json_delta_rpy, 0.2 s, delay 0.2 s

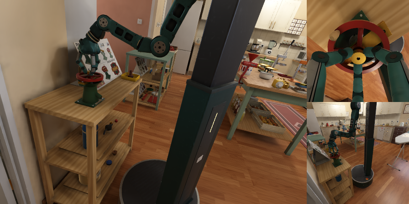R 384 297 168, 0 0 -100, -58 -81 0, 24, tips 0 -19 152, 18 10 152, -18 10 152. Base. Camera -400 632 438, 62 -65 -43, -67 -73 15

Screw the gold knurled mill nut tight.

{"arm": {"position": {"x": 0.0, "y": -0.3, "z": 0.0}, "rotation": {"roll": 0.0, "pitch": 0.1, "yaw": 15.5}, "grip": 0.20, "thumb": {"thumb_x": 0.0, "thumb_y": -2.9, "thumb_z": 0.2}, "index": {"index_x": 2.8, "index_y": 2.5, "index_z": 0.6}, "middle": {"middle_x": -3.0, "middle_y": 1.9, "middle_z": 0.4}}}
